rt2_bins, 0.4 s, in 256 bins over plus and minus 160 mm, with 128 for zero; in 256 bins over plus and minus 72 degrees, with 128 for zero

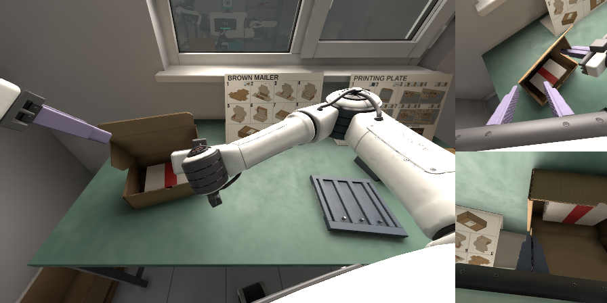R 521 -35 863, 82 -1 -57, 3 100 2, 2. L 471 178 1019, 50 -24 -83, -62 -77 -15, 58. Base. Head -16 44. Camera 149 -22 1206, 69 -20 -69, -27 -96 0

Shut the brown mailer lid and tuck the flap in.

0 128 128 128 128 128 128 255 170 84 141 139 132 78 138 128 128 128 128 128
